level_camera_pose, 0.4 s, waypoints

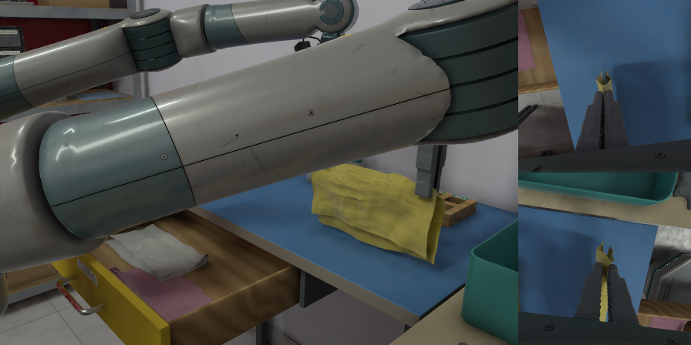R 262 232 663, 0 100 0, -75 0 -66, 9. L 127 232 815, 0 100 1, 75 0 66, 2. Base. Camera 1155, 0 30 95, 100 -1 0
R565558416500600500425500434009 L532558454500600501575500566002 B500500500

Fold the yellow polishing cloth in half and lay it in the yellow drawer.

R548558418500600500425500434004 L514558456499600500575500566000
